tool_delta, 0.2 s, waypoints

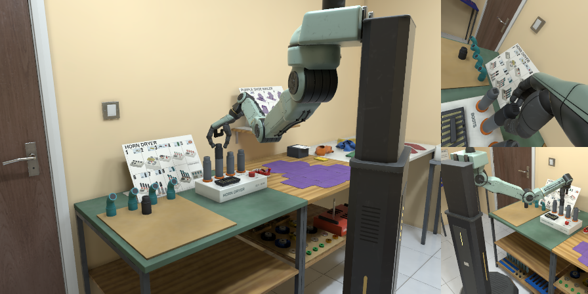R -13 339 1663, -5 100 3, -98 -6 18, 42, tips 19 26 148, 31 87 150, 7 86 150, -14 51 73. Base. Camera 584, 0 21 98, 100 2 0

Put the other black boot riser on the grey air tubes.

R500500497500500500501t500499500i500501500m500501500r501498505 B500500500
